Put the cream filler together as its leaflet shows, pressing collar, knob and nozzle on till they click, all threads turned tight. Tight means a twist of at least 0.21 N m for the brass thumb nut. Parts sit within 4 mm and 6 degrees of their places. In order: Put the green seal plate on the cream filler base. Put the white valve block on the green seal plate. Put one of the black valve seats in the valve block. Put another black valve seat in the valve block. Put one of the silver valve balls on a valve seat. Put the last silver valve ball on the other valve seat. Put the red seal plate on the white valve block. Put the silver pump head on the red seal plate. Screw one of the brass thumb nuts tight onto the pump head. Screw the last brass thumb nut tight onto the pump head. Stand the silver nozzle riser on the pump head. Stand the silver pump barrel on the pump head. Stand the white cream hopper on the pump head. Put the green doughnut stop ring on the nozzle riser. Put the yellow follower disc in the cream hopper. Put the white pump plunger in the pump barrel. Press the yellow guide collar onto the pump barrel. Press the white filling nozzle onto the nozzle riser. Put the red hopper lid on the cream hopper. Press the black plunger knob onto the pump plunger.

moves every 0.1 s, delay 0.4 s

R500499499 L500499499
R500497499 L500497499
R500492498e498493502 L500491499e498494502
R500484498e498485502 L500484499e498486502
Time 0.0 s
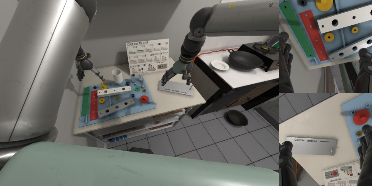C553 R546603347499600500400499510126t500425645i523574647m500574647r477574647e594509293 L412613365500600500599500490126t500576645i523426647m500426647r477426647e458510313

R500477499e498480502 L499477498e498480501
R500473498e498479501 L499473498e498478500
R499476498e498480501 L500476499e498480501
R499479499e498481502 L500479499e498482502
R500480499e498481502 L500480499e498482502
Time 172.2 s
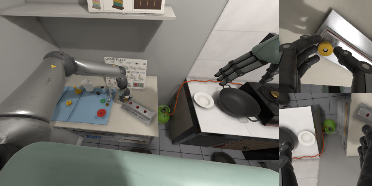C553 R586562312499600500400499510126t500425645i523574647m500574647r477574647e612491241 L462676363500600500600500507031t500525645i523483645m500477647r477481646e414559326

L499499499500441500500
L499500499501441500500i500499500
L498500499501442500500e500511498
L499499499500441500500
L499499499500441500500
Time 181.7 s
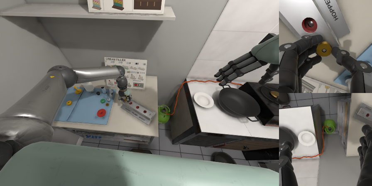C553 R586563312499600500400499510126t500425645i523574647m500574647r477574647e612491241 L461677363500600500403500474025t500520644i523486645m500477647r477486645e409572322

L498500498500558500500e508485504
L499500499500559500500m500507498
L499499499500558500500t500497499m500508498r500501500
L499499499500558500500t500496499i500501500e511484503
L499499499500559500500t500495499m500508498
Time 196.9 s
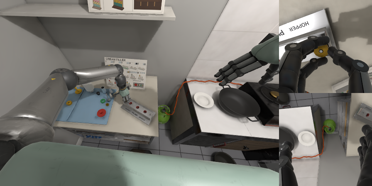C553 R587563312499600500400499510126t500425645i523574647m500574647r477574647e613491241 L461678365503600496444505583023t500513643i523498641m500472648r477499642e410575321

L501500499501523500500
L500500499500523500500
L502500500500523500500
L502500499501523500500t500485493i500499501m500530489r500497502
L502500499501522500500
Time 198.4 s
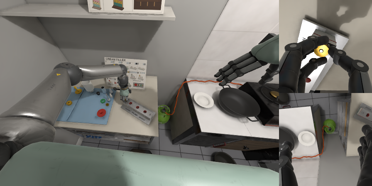C553 R586563312499600500400499510126t500425645i523574647m500574647r477574647e612491241 L462678365499600495525505597024t500514644i523497642m500472648r477498643e415570324

L500496499t500501499m500500499
L500496499t500503499i500496500m500498499r500496500
L500496499t500508500i500489502m500495499r500489502
L499497499t500511501i500483503m500493499r500481503
L499497499t500513501i500481503m500493499r500479503
L499495499i500485502r500484502
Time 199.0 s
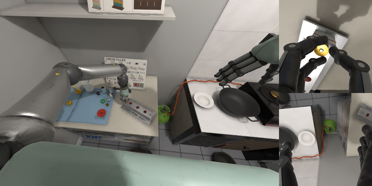C553 R586563312499600500400499510126t500425645i523574647m500574647r477574647e612491241 L462676365499600495526505597029t500516644i523495642m500470648r477496642e415569324

L497489498501498500500t500507500i500490501m500499499
L492483498501494500500i500495501m500501500
L481484497500484500500m500503500r500498501e480491495
L471489495500473499500m500503500e472495492
L464491494501467500500i500499500m500503500r500499500
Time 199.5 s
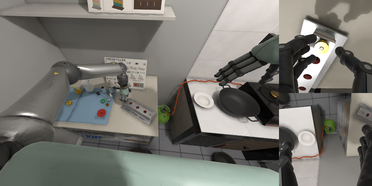C553 R586563312499600500400499510126t500425645i523574647m500574647r477574647e612491241 L462674365499600495525505597050t500529645i523474646m500462647r477473646e414568324

L460492494501463500500m500503500
L460493494501462500500m500503500
L460493494501463501500m500503500
L461493494501463501500m500503500
L461493494501462501500m500503500
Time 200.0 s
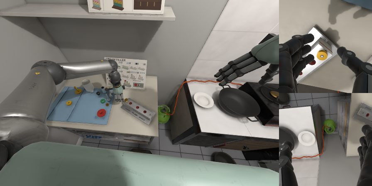C553 R586563312499600500400499510126t500425645i523574647m500574647r477574647e612491241 L449668363501600497482503598049t500532645i523470646m500465647r477470647e401565320

L462497494500463501500
L465505494500466501500
L472519496500474501500
L483531497500484501500
L492530498500492501500e505511501
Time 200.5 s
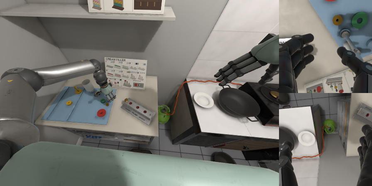C553 R587563312499600500400499510126t500425645i523574647m500574647r477574647e613491241 L429664361501600500426501567046t500532645i523470646m500469647r477470646e383566310

L499522499
L501510499
hold
hold
L500499499
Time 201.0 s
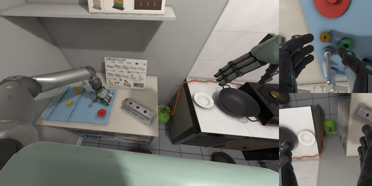C553 R587563312500600500400499510126t500425645i523574647m500574647r477574647e613491241 L417677359500600499405500530045t500532645i523470646m500470647r477470646e379571305

L500501499
L501507499
L501515499501500499500
L501521498
L500522498t500499500i500501500m500502500r500501500
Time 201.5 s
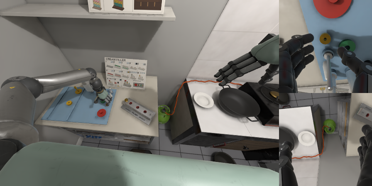C553 R587563312499600500400499510126t500425645i523574647m500574647r477574647e613491241 L417679359499600500405500531045t500532645i523470646m500470647r477470646e380572306

L500520499t500495500i500505500m500506500r500505500
L500515499t500492500i500508500m500509500r500508500
L500508498t500489500i500511500m500510500r500511500
Lt500489500i500511500m500505500r500511500
L500499499t500495500i500505500m500505500r500505500
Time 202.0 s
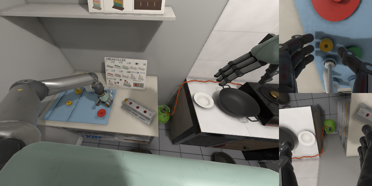C553 R587563312499600500400499510126t500425645i523574647m500574647r477574647e613491241 L417688359500600500405500531043t500532645i523470646m500471647r477470646e382577306

Lt500499500i500501500m500502500r500501500
Lt500496498i500500499m500505498r500500499
Lt500491497i500503499m500507498r500503499
Lt500487495i500505498m500509497r500505498
hold
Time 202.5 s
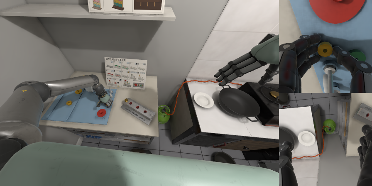C553 R587563312499600500400499510126t500425645i523574647m500574647r477574647e613491241 L417692359500600501405500531026t500522645i523483647m500478647r477483647e383579306

L500498499i500504499m500511496r500504499
L501490499500499500500t500491497i500502500m500513496r500502500
L503479499500498500500m500514496
L514470495500494500500
L526468491500488500500
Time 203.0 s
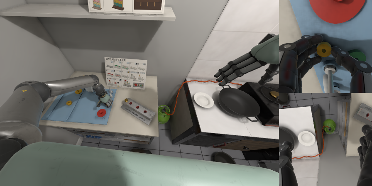C553 R587563312499600500400499510126t500425645i523574647m500574647r477574647e613491241 L417692359500600500405500531024t500519644i523487645m500477647r477487645e383579306

L538475488500483500500
L548485485500479500500e517502513
L553492483499476501500e524505516
L553492485499476500500e528503518
L554492484500476500500e531499519
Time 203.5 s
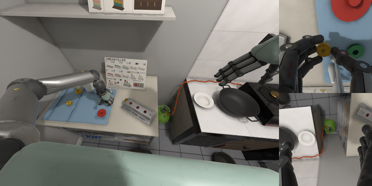C553 R587563312500600500400499510126t500425645i523574647m500574647r477574647e613491241 L425679357500600501402500518024t500518644i523488645m500477647r477488645e381575306

L553493483500476500500e535493521
L552493483500475500500e537489521
L553492483500475500500e541489520
L553492483499476500500e543492517
L552493484499476500500t500492498i500501500m500515496e546491515
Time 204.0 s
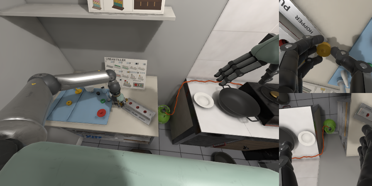C553 R587563312500600500400499510126t500425645i523574647m500574647r477574647e612491241 L454675348500600501403500474024t500518644i523488645m500477647r477488645e393576314

L551493484500475500500e545494511
L552492484500475499500e547495508
L551493484500476499500e548497505
L551493484500476500500
L545493486500479500500t500490497m500515495r500501500
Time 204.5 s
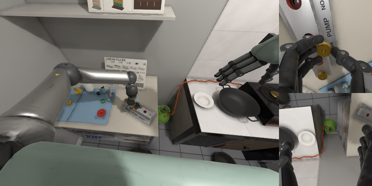C553 R586563312499600500400499510126t500425645i523574647m500574647r477574647e612491241 L483671340499600500425499434024t500519644i523488645m500477647r477488645e415570324

L539496487501482499500e538501497
L524504491501488499500e528495498
L511509496500494500500
L503507498
hold
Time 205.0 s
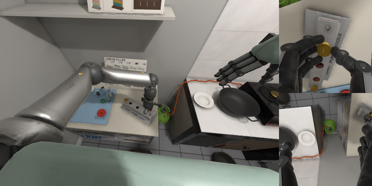C553 R586563312499600500400499510126t500425645i523574647m500574647r477574647e612491241 L510667332500600499460499408024t500519644i523489645m500477647r477489645e440570326

hold
hold
hold
L498501498
L497502496
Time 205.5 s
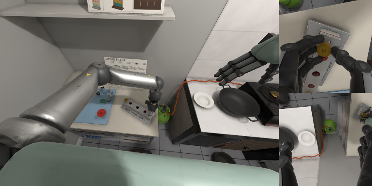C553 R586563312499600500400499510126t500425645i523574647m500574647r477574647e612491241 L515671331500600500468499405024t500519645i523489645m500477647r477489645e448570325

L496502495
L496502495
L497503495
L497503495
L498502496
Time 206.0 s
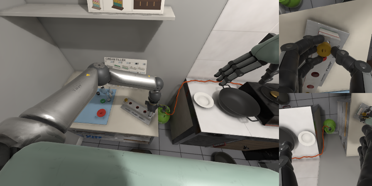C553 R586563312499600500400499510126t500425645i523574647m500574647r477574647e612491241 L515671330500600500468500405024t500519645i523489645m500477647r477489645e448571325

L499502498
L499502499
L499503499
L499504499i500501500m500516495r500501500
L499504499
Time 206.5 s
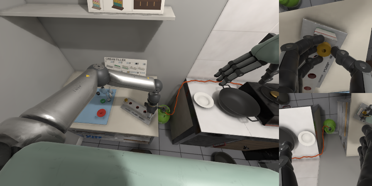C553 R586563312499600500400499510126t500425645i523574647m500574647r477574647e612491241 L514673328500600500468499405024t500519645i523489645m500477647r477489645e447572325

L499504499
L499504499
L498502499
hold
L498502499
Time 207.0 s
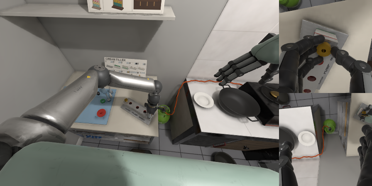C553 R586563312499600500400499510126t500425645i523574647m500574647r477574647e612491241 L514675328500600500468500405024t500518644i523490645m500477647r477490645e447573325

hold
L499499499
L498499499
hold
hold
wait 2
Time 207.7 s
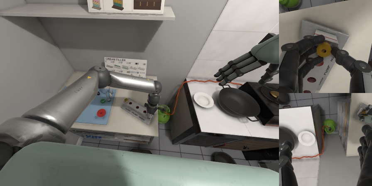C553 R586563312499600500400499510126t500425645i523574647m500574647r477574647e612491241 L514676328500600500468500405024t500519645i523490645m500477647r477490645e447574325

L497500499500524500500
L496500499500548500500
L496500500500557500500e507481503
L496500500499558500500e508481502
L497500500499558500500e509482501
L497500501500558500500t500492497m500515496
L497500501500558500500
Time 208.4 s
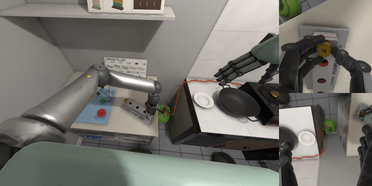C553 R586563312499600500400499510126t500425645i523574647m500574647r477574647e612491241 L514676328500600500437500422024t500519645i523490645m500477647r477490645e448571325

L497500501500558500500e513481499
L498500501500559500500
L498500501500558501500
L498500501500557501500t500493498m500517495r500499500e519481496
L498500501500555500500e513486497
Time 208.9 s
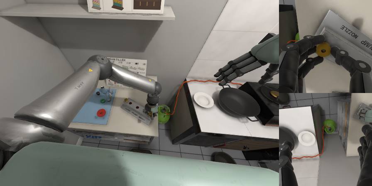C553 R586563312499600500400499510126t500425645i523574647m500574647r477574647e612491241 L513676329500600500402500520024t500518645i523490645m500476647r477490645e452561326

L498500501500556500500e505497499
L499500500500556500500e502503500
L499500500501555500500e503502499
L499500500501555500500i500499500e502503500
L499500500500556500500e502502500
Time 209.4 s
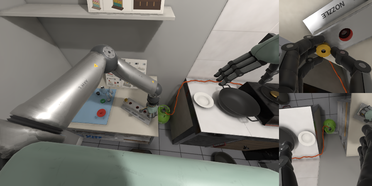C553 R586563312499600500400499510126t500425645i523574647m500574647r477574647e611491242 L514676330500600500471500596024t500518645i523490645m500477647r477489645e459551325

L499500500500557500500e501503501
L499500499500558500500m500515495e500505500
L499500499500557499500e498505500
L499500499500559499500e500502501
L498500498501559499500t500490497i500501500r500501500e503500499
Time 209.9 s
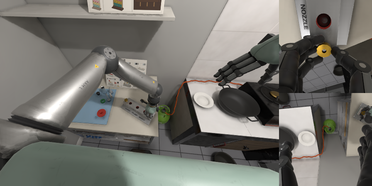C553 R586563312499600500400499510126t500425645i523574647m500574647r477574647e612491242 L515676330500600500561500579024t500519645i523490645m500478647r477489645e460552324

Re501499502 L498500498501558500500e502500499
L498501498500557500500t500489496e501503501
L498500498500556500500m500514496e498505501
L498499498500553500500t500491497m500513497e502500500
L498500498500539500500t500496499m500506499
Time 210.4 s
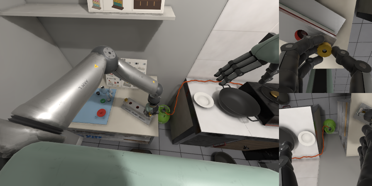C553 R586563312499600500400499510126t500425645i523574647m500574647r477574647e612491242 L515677329500600500596500472024t500520645i523489645m500478647r477489645e460553325

L498500499500519500500t500501500m500501500
L499500499500489500500i500499500m500500499r500499500
L499500499500460500500t500501500i500498500m500499500r500498500
L499499500500445499500t500501500
L500499501500441499500t500502500i500497500m500499500r500497500
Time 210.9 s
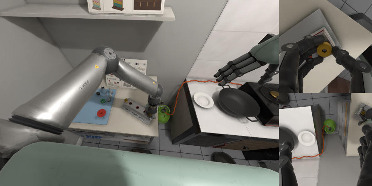C553 R586563312499600500400499510126t500425645i523574647m500574647r477574647e612491241 L515677328500600500532500405025t500520645i523490645m500478647r477490645e460553324

L500499502500442500500t500505500i500493501m500496500r500493501
L499499501500441500500t500509499i500487501m500492499r500487501
L499499500500442500500t500506499i500488501m500494499r500488501
L499499501501441500500m500498500r500491501
L498499500501442500500i500496501m500501500
